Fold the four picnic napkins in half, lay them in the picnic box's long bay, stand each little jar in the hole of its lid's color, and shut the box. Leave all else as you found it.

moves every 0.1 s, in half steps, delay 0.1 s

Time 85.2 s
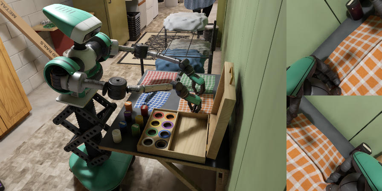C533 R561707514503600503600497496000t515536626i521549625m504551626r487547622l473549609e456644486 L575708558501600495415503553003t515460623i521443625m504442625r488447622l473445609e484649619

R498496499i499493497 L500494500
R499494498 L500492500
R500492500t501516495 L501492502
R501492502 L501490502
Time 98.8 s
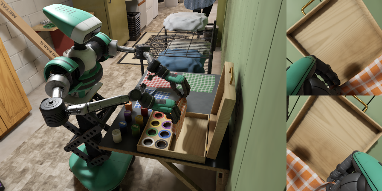C533 R523663444539592498591461489000t515537626i521550626m504550627r487547622l473549609e401630424 L537663489533592479418539542001t514459622i521443625m505442625r488447622l473445609e487641594

R452508514502500508500 L451508512504500507500
R458514512502500506500 L460514512504500505500
R467522509502500506500 L469520509504500505500
R478526509502500506500 L477526507
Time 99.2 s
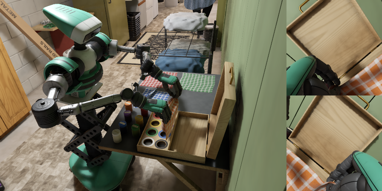C533 R513665446535594499593465488000t515537626i521550626m504550627r487547622l473549609e393630422 L528666492529594481417535543001t514459622i521443625m505442625r488447622l473445609e488642597

R487528506 L487530504501500504500
R494528502499500504500 L492530502501500504500
R504526499 L502526499503500503500
R512522497501500502500 L512522497
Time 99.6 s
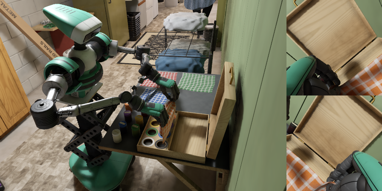C533 R511671447532595499594468488000t515537626i521550626m504550627r487547622l473549609e391631422 L525672492527595482416532543001t514459622i521443625m505442625r488447622l473445609e487645598

R521518494e521496502 L523516493
R531514491 L531512491e500496492
R535510490 L533510491e501494489
R533512491 L533510491
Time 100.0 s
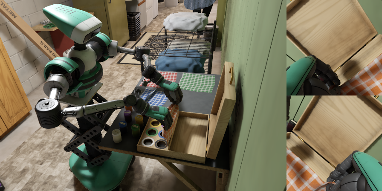C533 R516675446531595499594469488000t515537626i521550626m504550627r487547622l473549609e396631423 L530675491526595483415531543001t514459622i521443625m505442625r488447622l473445609e487646596

R531512491 L531514491
R533510491 L533512491
R532512489 L533512491
R533512491 L533512492
